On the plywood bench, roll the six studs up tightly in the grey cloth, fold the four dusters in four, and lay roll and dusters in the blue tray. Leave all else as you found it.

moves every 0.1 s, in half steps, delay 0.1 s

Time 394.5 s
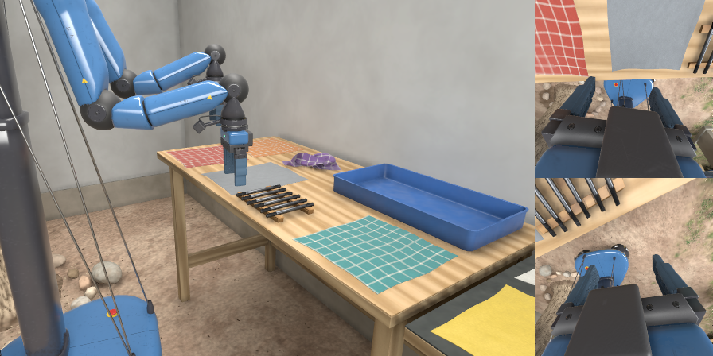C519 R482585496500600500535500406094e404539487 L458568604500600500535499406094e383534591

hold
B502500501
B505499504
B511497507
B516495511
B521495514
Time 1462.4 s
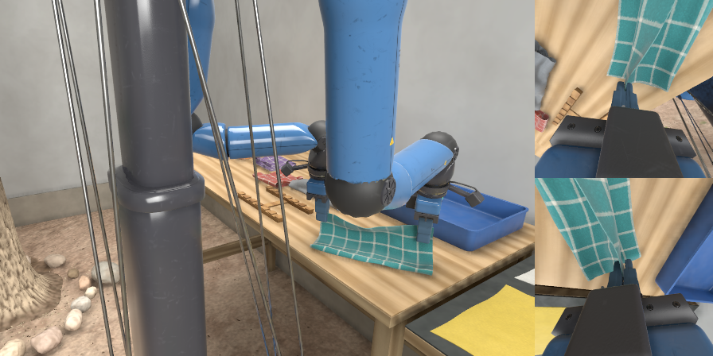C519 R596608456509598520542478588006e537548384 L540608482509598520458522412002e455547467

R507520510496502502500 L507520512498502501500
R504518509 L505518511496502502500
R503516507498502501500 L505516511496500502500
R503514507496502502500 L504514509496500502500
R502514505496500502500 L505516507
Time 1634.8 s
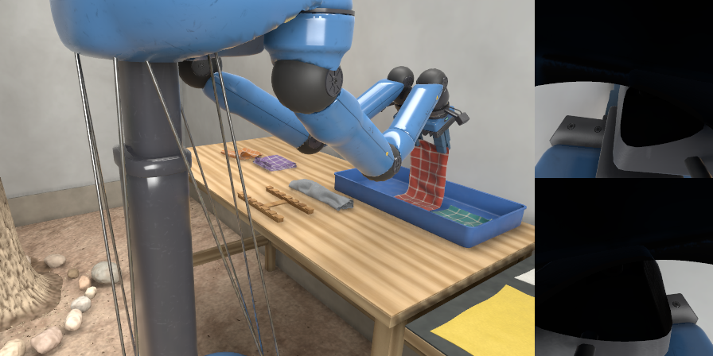C519 R639575539540588528572452550009e569563471 L626575559542588524429548449010e534563526

R523526514496500506500 L522526515496500506500
R521526513496500506500 L522526515496500506500
R519524514496500506500 L519524514496500506500
R518520512497500503500 L516520512498500505500
R516518511497500503500 L516518511497500503500
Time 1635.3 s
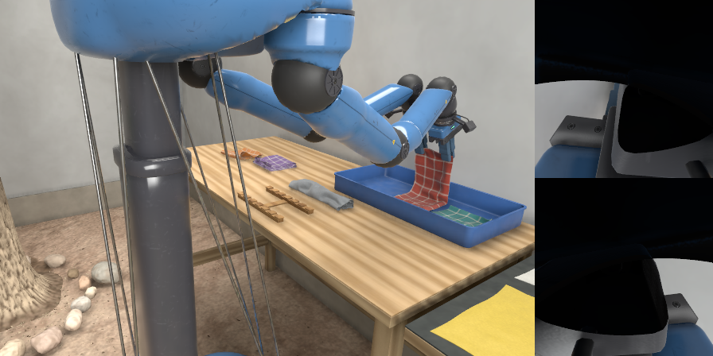C519 R645583543534591524575459552009e574555474 L632583563536591521426541447010e538554529

R515516509497500503500 L515516509497500503500
R512512508499500503500 L512512508
R509510505499500503500 L507508506499500503500
hold
L501498502
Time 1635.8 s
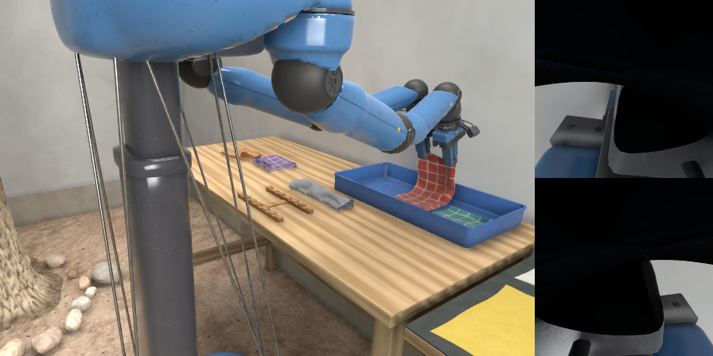C519 R649587546531593522576462553009e577548476 L635587566533593519425537446010e541546531

L500500500
hold
hold
hold
hold
R496502495 L494502496
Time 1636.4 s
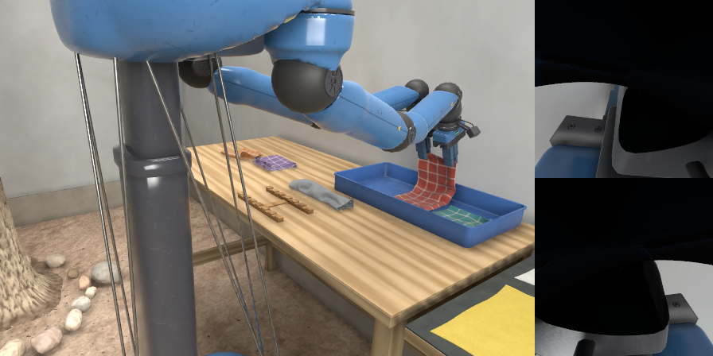C519 R649587546531593522576462553009e577548476 L636587566533593519424537446010e541546531

R490506493498500501500 L489504494499502503500
R484508489497500503500 L485508491
R481510486 L482510488499500503500
R480514485499500503500 L480514485497498503500
R480516485497500503500 L480514485497500503500
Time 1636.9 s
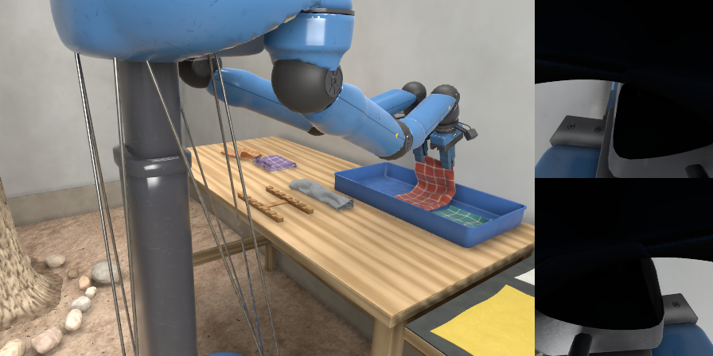C519 R646589544529593521576464554007e575552474 L633589564531593518423536446010e540550530

R480516485497500503500 L480516485497500503500
R480516485497500503500 L480516485497500503500
R480516485498500505500 L480516485497500503500
R481518486498500505500 L481518486498500505500
R483522486497500503500 L483520486
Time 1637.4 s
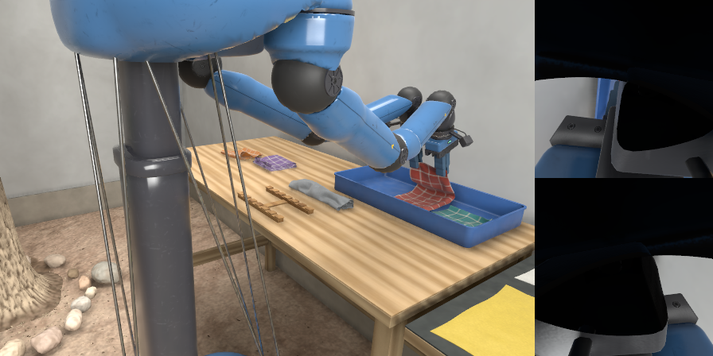C519 R640594540526595519577468554007e572559472 L627594560528595515423532445010e536557528

R483522486497500503500 L482522484497500503500
R482522484497500503500 L480524485498500505500
R482522484497500503500 L483522486498500505500
R483522486497500503500 L483522486497500503500
R485522487497500503500 L484520488497500503500
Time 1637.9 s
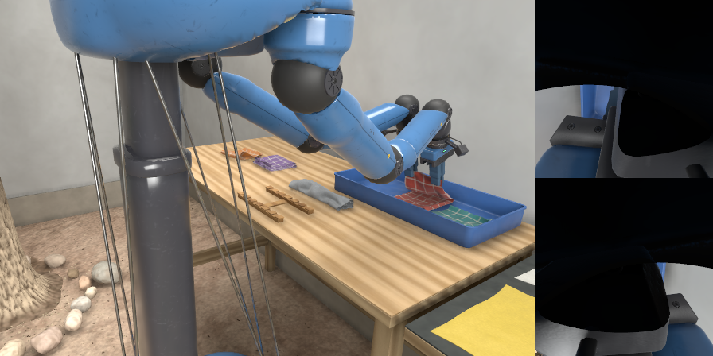C519 R635601535522596517579472555007e570565469 L622601555524596513421527445010e534563526

R485520487497500503500 L484520488497500503500
R485520487498500505500 L485520487497500503500
R485518487498500505500 L485520487
R485518487497500503500 L486518489499500503500
R486518489 L486516489498500505500
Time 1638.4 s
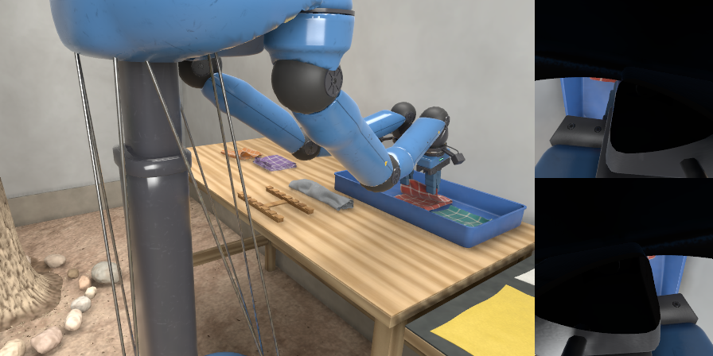C519 R631606532519597515579476556007e568569467 L618606552522597511421524444010e531567524

R486518489499500503500 L486516489
R489516490497500503500 L489518490499500503500
R492514491 L490516493
R490514493499500503500 L491512495498500501500
R490514493 L491512495
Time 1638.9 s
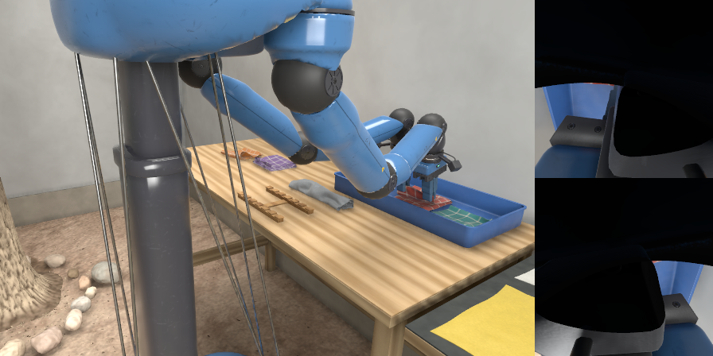C519 R628611529517598513580479556007e566573465 L615611549519598510420521444010e529570523

R493512494498500501500 L493514494499500503500
R496512495498500501500 L493512494
R496510495 L497508497
R496506495 L497506497
R497502499 L497504499
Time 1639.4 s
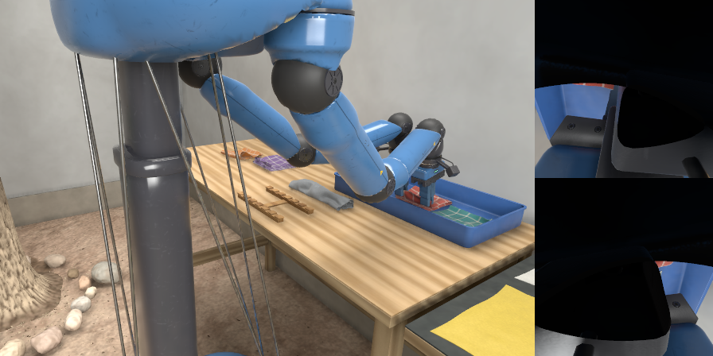C519 R626614528516598512580480557007e564575464 L613614548518598509420519444010e527572523

hold
R500500500
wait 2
R499500498
R499502498 L497502499
R497502499 L497504499
R497502497499500503506 L497504497498500501507
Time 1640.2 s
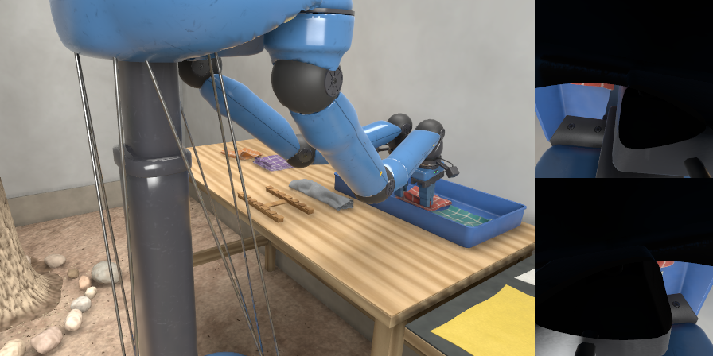C519 R626615527516598512580480557007e564575463 L613615548518598509420519444010e527573522

R496500495 L495500498499500503500
R496500495499500503518 L494498496499500503515
R493500494497500503500 L493498494497500503500
R491496495495500504527 L490498493496500506509
R489496496497500503500 L489498496
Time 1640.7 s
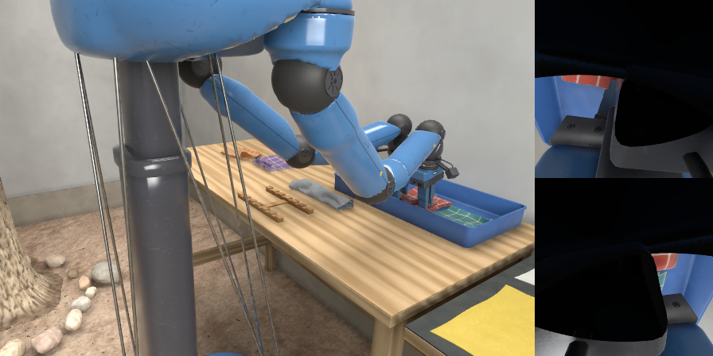C519 R625615526513599511580483557022e564575463 L612615547516599507419517443025e527573522

R489498494499500503500 L490498493499500503500
R488500492 L488498492
R488498492 L488498492
R487498495 L486500493
R485498496 L484498494
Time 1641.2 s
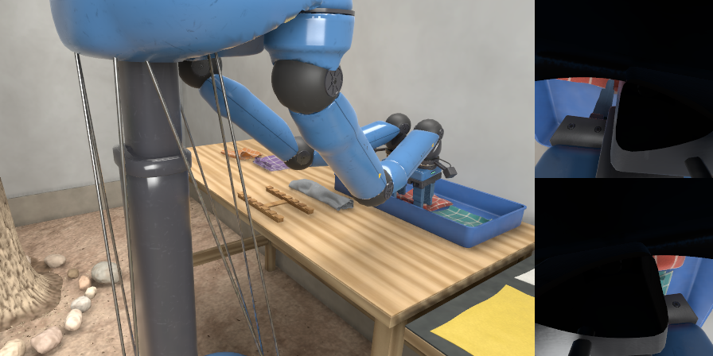C519 R622615525511599509581485557034e563577462 L609615545513599506419514443034e526574522

R484500494 L485500496498500501500
R486500493 L487498495
R489498496 L489498496
R492498497 L492498497
R495494498 L495494498502500499500
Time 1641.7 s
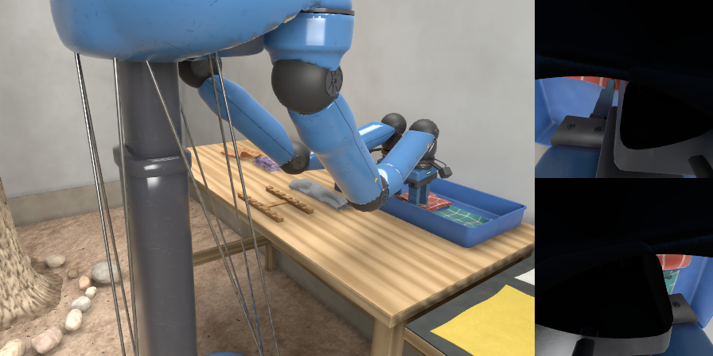C519 R618615523511599510581485557034e560579461 L605615544513599505419514443034e523577521

R497490499 L497490499
R497482499503500497500 L499484498503500497500
R499476498504500494500 L499474498504500494500
R499470498505500491500 L497470499503500492500
R497466499505500491500 L497468499505500491500
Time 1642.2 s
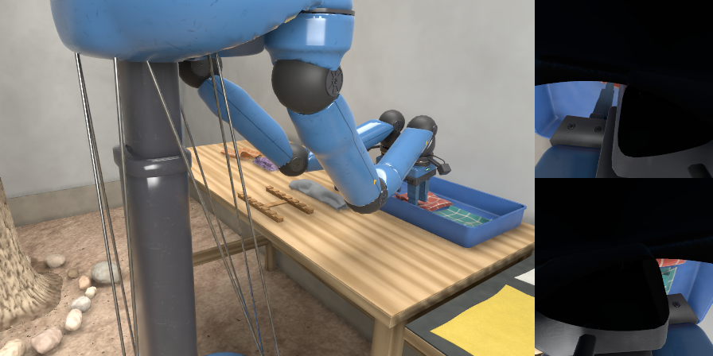C519 R617611523513598511580483557034e560580460 L604611543516598508419517443034e522579520

R497466499506500493500 L497466499506500493500
R500466500505500491500 L499464498506500493500
R500466500505502491500 L502466499505500491500
R498468501506500493500 L500468500505500491500
R498472501504500494500 L500472500504500494500
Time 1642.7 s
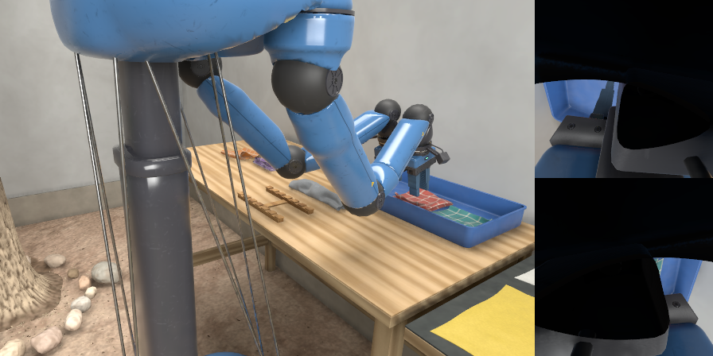C519 R617602523522596516579473555034e558582460 L604602543523596512421526445034e520580519

R499478498502500495500 L499478498505500496500
R500488500 L500488500
hold
hold
hold
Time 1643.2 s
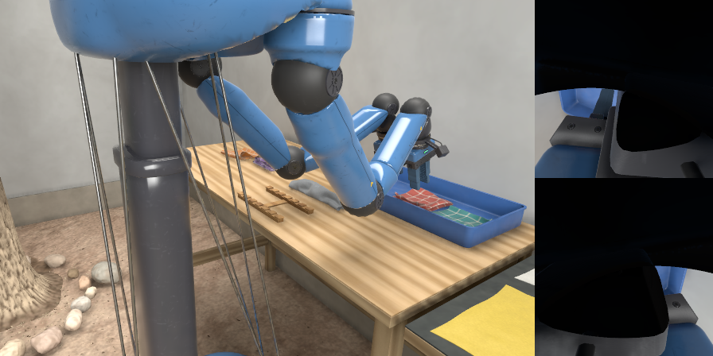C519 R617597523525595518578469555034e558582460 L604597543527595515422531445034e520580518

R499498498
R499488498e500492500 L499488498e498492501
R500472500e500474500 L499472498e498476501
R500458500e500460500 L500458500e500462500
R499452498e501456502 L498452501e501456502
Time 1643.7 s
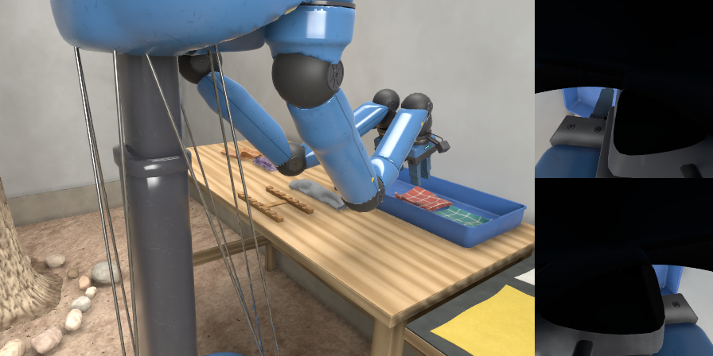C519 R617593523525595518578469555034e558579460 L604593543527595515422531445034e520578518

R500454500e501458502 L498454501e501458502
R500462500e500462500 L500462500e498462501
R500476500e497470497 L500476500e496470500
R500492500
hold
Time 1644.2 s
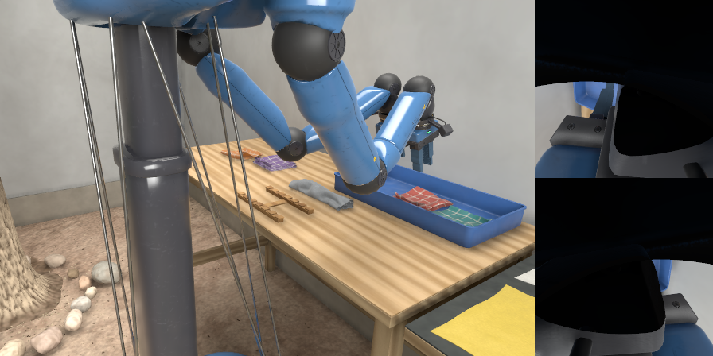C519 R617583523525595518578469555034e558568460 L604583543527595515422531445034e520567519

hold
L500498500499500498500
hold
B500502500
B500506500
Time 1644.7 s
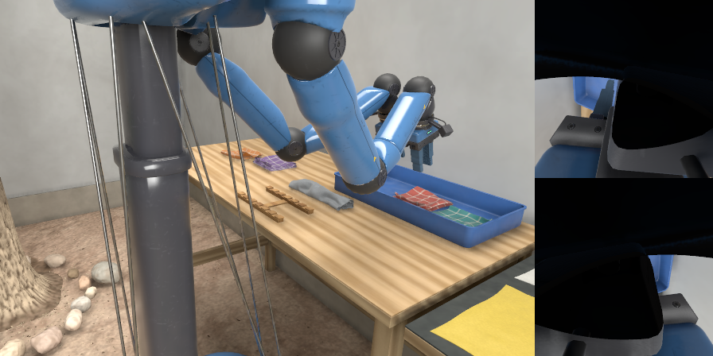C519 R617583523525595518578469555034e558568460 L604583543527595515422531445034e520567519

B500513500
B500520500
B500527500
B500534500
B500540500
